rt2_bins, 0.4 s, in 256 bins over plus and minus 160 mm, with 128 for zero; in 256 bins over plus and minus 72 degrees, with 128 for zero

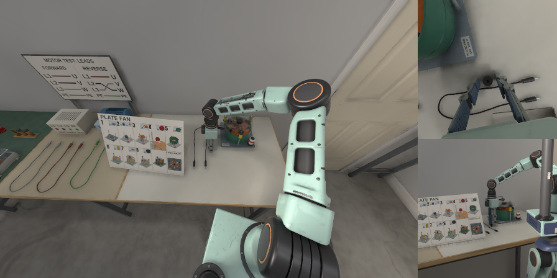R 454 293 29, -1 0 -100, -95 -32 1, 44. Base. Camera -8 158 710, 59 19 -79, 30 -95 0

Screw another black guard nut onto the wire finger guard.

0 128 128 128 128 128 128 225 128 128 128
